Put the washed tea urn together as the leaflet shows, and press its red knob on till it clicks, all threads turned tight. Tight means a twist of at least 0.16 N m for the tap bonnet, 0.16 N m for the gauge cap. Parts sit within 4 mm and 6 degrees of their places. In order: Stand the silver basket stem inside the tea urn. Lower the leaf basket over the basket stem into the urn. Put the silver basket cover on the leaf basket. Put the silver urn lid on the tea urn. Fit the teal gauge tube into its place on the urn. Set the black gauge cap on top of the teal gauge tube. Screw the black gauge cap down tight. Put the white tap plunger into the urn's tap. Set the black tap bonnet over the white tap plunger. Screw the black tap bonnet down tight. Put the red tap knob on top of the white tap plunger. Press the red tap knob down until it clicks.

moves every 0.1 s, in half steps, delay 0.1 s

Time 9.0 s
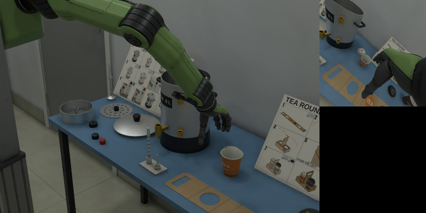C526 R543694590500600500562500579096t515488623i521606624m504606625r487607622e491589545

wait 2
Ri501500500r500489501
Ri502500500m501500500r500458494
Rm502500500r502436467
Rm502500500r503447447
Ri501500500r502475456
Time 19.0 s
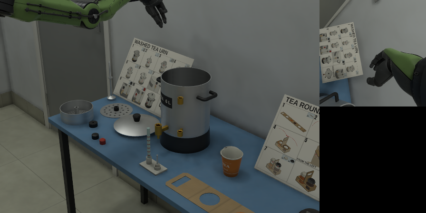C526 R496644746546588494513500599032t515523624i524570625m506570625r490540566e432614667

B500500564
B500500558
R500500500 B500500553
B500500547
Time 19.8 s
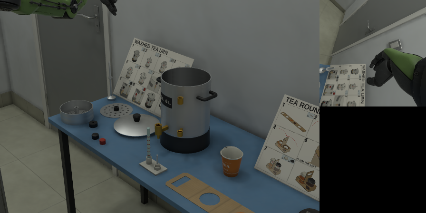C526 R446644786546588508482500598032t515523624i524570625m506570625r490540566e411614690

R502500499 B500500511
R502498499
hold
hold
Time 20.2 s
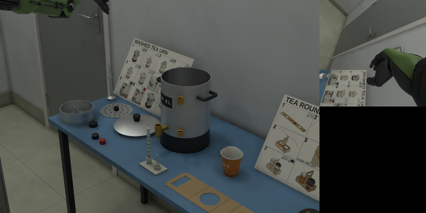C526 R441644789546588510479500598032t515523624i524570625m506570625r490540566e409614692

hold
hold
hold
R500506500e500506500
R500516500e500518500
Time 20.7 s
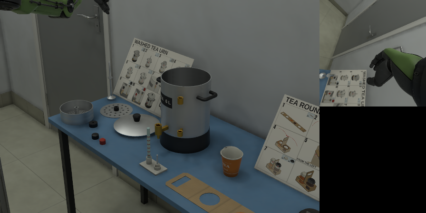C526 R441644789546588510479500598032t515523624i524570625m506570625r490540566e409614692

R500528500e500528500
R500536500e500536500
R500546500e499542498
R500552500e499544498
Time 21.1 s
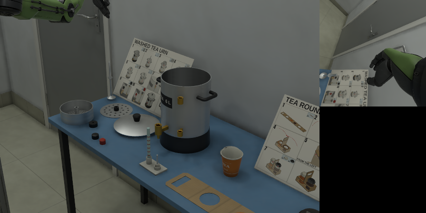C526 R441651789546588510479500598032t515523624i524570625m506570625r490540566e409622692

R500546500e500542500
R500540500e500542500
R500538500e500542500
R500540500e500542500
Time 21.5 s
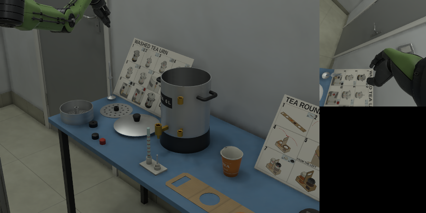C526 R441662789546588510479500598032t515523624i524570625m506570625r490540566e409631692

R500540500e500542500
R500542500e500542500
R500542500e500542500
R500542500e500542500
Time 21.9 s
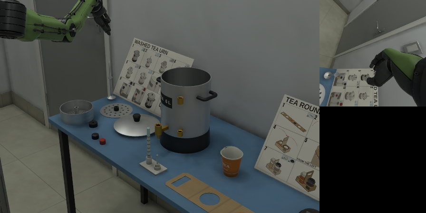C526 R441671789546588510479500598032t515523624i524570625m506570625r490540566e409641692

R500540500e500542500
R500542500e500542500
R500540500e500542500
R500544500e500544500
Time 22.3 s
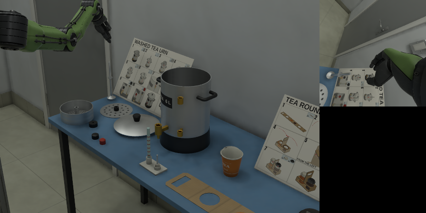C526 R441681789546588510479500598032t515523624i524570625m506570625r490540566e409650692

R500542500e500544500
R500544500e500544500
R500540500e500542500
R500532500e500540500
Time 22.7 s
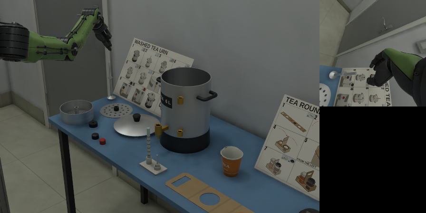C526 R442691789546588510479500598032t515523624i524570625m506570625r490540566e409660692

R500520500e501528502
hold
hold
hold
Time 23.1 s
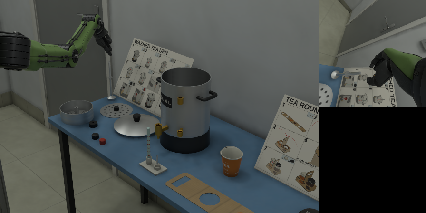C526 R442694789546588510479500598032t515523624i524570625m506570625r490540566e409663692

hold
hold
R497520499
R496538499
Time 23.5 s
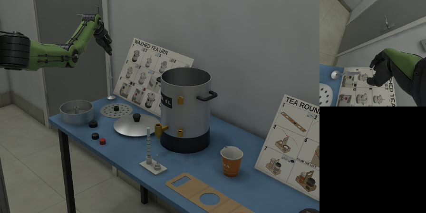C526 R442694789546588510479500598032t515523624i524570625m506570625r490540566e409664692

R496546499
R498544501
R498540501
R498532501
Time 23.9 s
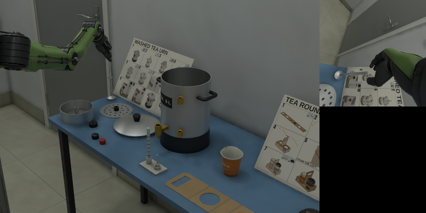C526 R441705789546588510479500598032t515523624i524570625m506570625r490540566e409666691

R498526501
R500522500
R500514500
hold
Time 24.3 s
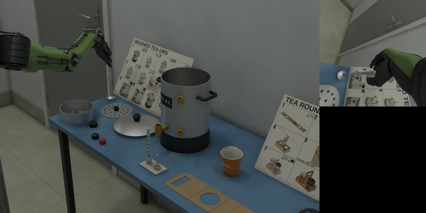C526 R441709789546588510479500598032t515523624i524570625m506570625r490540566e409667690

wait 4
R498500501
hold
hold
hold
Rt500505500i500495500m500495500
hold
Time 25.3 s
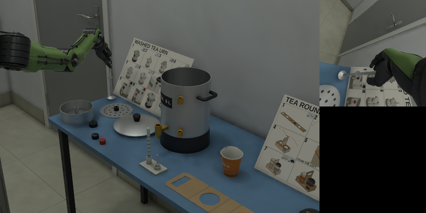C526 R441710789545589510479500598028t515525624i524568625m506568625r490540566e408667690

Ri500495500
Rt500504500i500495500m500495500
Rt500504500i500495500
Ri500495500m500495500
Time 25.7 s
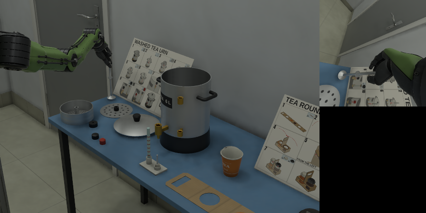C526 R441710789545589510479500598018t515530624i524563625m506563625r490540566e408667690

Rt500504500i500495500m500495500
Rt500504500i500495500m500495500
Rt500504500i500495500m500495500
Rt500504500i500495500m500495500
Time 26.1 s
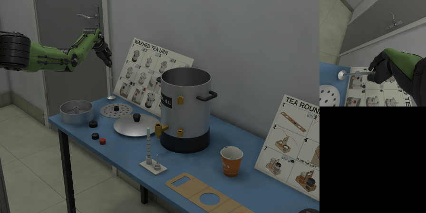C526 R441710789545589510479500598008t515534624i524557626m506557625r490540566e408667690

Rt500504500i500495500m500495500
Rt500502500i500495500m500495500
Rt500503499i499498499m500499499
Rt501508497i499497498m500498498r500500498
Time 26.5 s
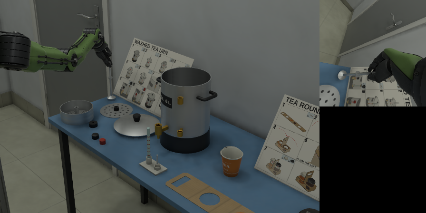C526 R441709789545588510479500598003t515535625i524553626m506553626r490540566e408667690

R500500500t501513496i498496498m500497497r500500497
Rt501511496i499495498m500496497
Rt501511497i499494498m500494498r500500497
Rt501510497r500500497
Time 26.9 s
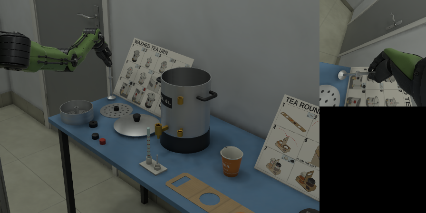C526 R441710789545589510479500598002t515537624i524554626m506554625r490540563e408667690

hold
Ri498494498m499494497r500500497
hold
Ri498495498r500501497
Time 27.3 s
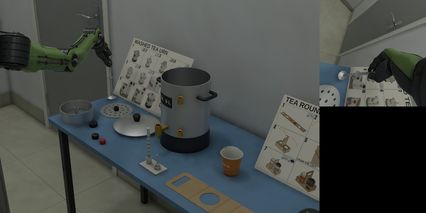C526 R441710789545589510479500598002t515537624i524553626m506554625r490540560e408667690

hold
R500490500
R498472501m500495497r500501498
R501452497
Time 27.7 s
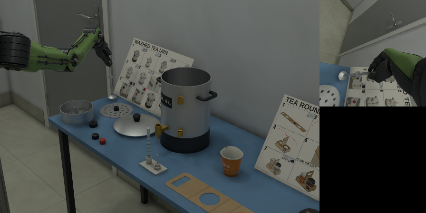C526 R441707789545589510479500598001t515537624i524553625m506553625r490541557e408667691

R506436494
R518426483500504500500r500501499
R532416470500510500500
R544416457500514500500
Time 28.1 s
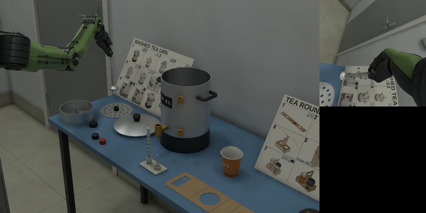C526 R444691785546588508483500599001t515537624i524553625m506554625r490543556e411666690

R554418449500516500500
R559426444498518501500
R561430439498520501500
R562432436500522500500
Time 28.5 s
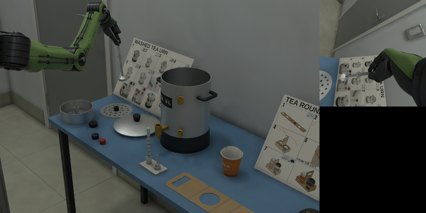C526 R456675773547588502496500600001t515537624i524553625m506554625r490543555e419665687

R564436435500522500500
R566438433500522500500
R565440431498522501500
R564442429498522501500
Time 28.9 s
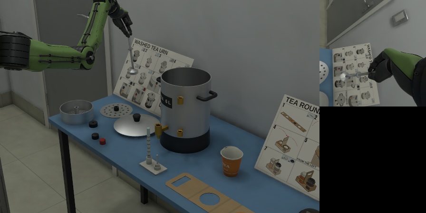C526 R470661759546588494513500599001t515537624i524553625m506553625r490543555e428661684

R564442429500522500500
R564444429500522500500
R564446427500522500500
R563446425500522500500
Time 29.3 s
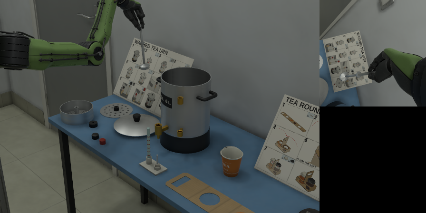C526 R486647741544589485532500595001t515537624i524553625m506553625r490543555e438655679

R565448425499522498500
R564450423499520498500
R564452423498520501500
R564454421498520501500
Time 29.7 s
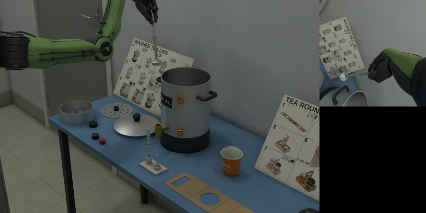C526 R500636725541589479546500589001t515537624i524553625m506553625r490543555e447648673

R563460419499520498500
R563466419499520498500
R564470416500520500500
R566478416500522500500
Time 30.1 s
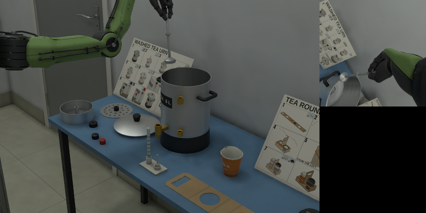C526 R512629709538589473557500582001t515537624i524553625m506553625r490543555e455641664

R565488414499522498500
R560502422499524498500
R548518437500524500500
R532536457500526500500
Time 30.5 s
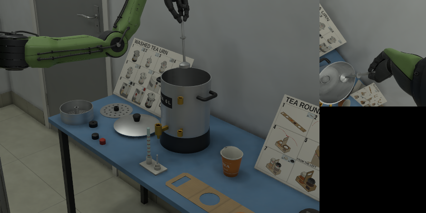C526 R525630692533589467571500570001t515537624i524553625m506553625r490543555e461640654

R513556483499526498500
R504572499499524498500
R501584502498526501500
R500588500500526500500
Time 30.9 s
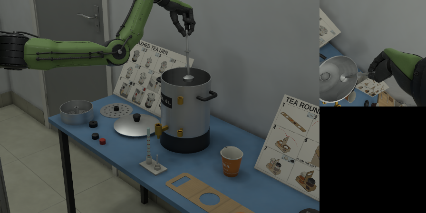C526 R527647689525588460585500553001t516537624i524553625m506553625r490543555e462648649

R500588500500522500500t499510497
R501588502500520500500
R501590502500518500500
R501590502500516500500
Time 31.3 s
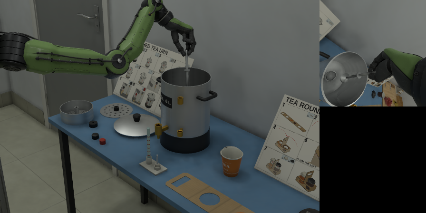C526 R527665689519588457591500541001t515537624i524553625m506554625r490543555e461657646

R500588500500514500500
R500578500500510500500
R498562501500506500500
R498538501
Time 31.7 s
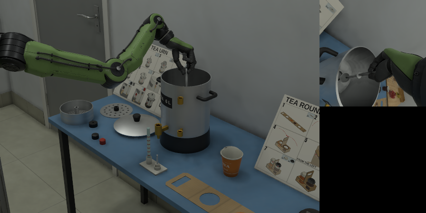C526 R527682689516588456594500533001t515537624i524553625m506554625r490543555e460664644

R498514501
hold
hold
R500498500
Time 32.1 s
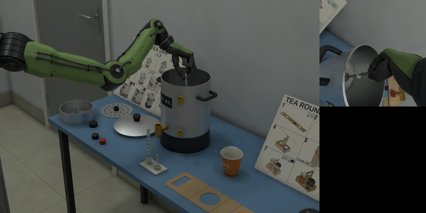C526 R527684689516588456594500533001t515537624i524553625m506554625r490543555e459664643

hold
R497502503
R495506510500496500500
R493508515500492500500
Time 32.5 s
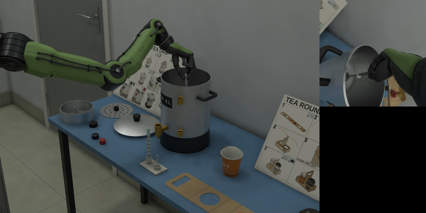C526 R527685691516588456594500535001t515537624i524553625m506554625r490543555e459665644

R493508517500492500500
R493510515500494500500
R495510510500496500500
R498510505
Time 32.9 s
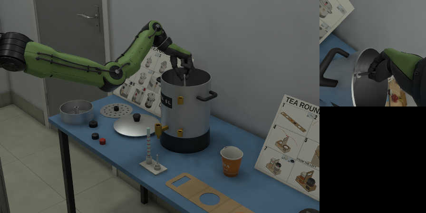C526 R526687694518588457592500539001t515537624i524553625m506554625r490543555e458666645

R499512503
R499510498
R502506493500502500500
R503504490500504500500
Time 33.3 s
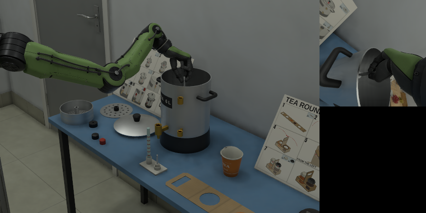C526 R526690693518588456593500538001t515537624i524553625m506554625r490543555e458667644

R502504489500506500500
R502502489500506500500
R504502488500506500500
R504502486500506500500
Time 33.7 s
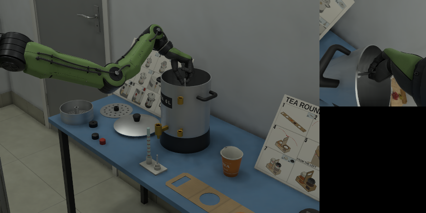C526 R527691691516588456594500534001t515537624i524553625m506554625r490543555e458667644

R502502487500506500500t501510496i499496498
R501502491500504500500
hold
hold
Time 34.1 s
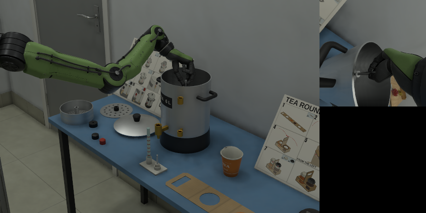C526 R527691689515588455595500531002t515536624i524553625m506554626r490543555e458667643

hold
Rt500505499i500498500m500497499
Rt500500501i500499500m500499500
Rt500498500i500501500m500502500
Rt500498500i500503500m500503500
Rt500497499i500505500m500504500
Rt500494500i501509500m500508500r500499503
Ri500508500r500499505
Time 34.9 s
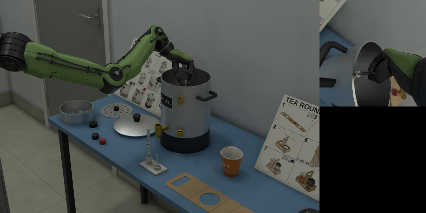C526 R527691689515588455595500531011t515533624i524558625m506559626r490543556e458667643

Rt500497500r500499505
Rr500499506
Rr500499505
Rr500499505
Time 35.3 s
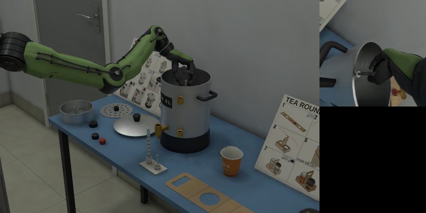C526 R527691689515588455595500531019t515530624i524564625m506564626r490541563e458667643

hold
hold
R500486500
R500472500
R499462498500498500500
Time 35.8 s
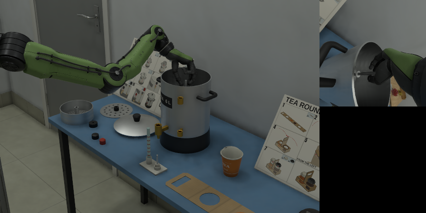C526 R527689689515588456595500531019t515530624i524564625m506564626r490540566e459666643

R499460498
R500464500500498500500
R500472500500498500500
R500484500
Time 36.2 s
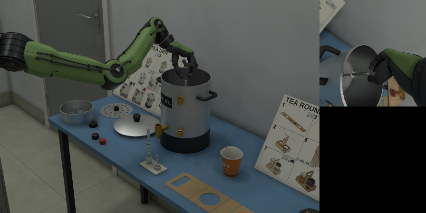C526 R527681689515588456594500533019t515530624i524564625m506564626r490540566e460663644

hold
R498498501
hold
hold
Rt500495502i499506502m500497497
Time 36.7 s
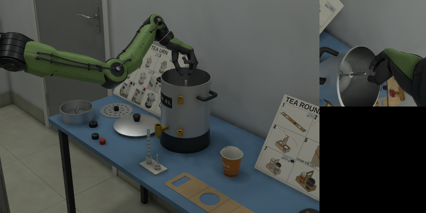C526 R527680689515588456594500533020t515529624i524565626m506563625r490540566e460663644

Rt500483503i498520503m499485485
Rt500469501i495533501m499481468
Rt500465498i495534497m500484458
Rt500473496i494523495m501493468
Ri495511497
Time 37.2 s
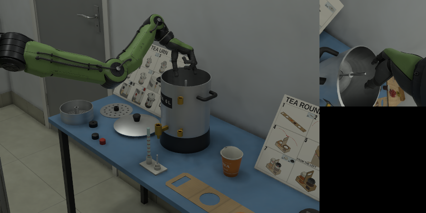C526 R527680689515588456594500533064t515493625i518602625m506543583r490540566e460663644

R500500500m501499494
Rm500501495
hold
hold
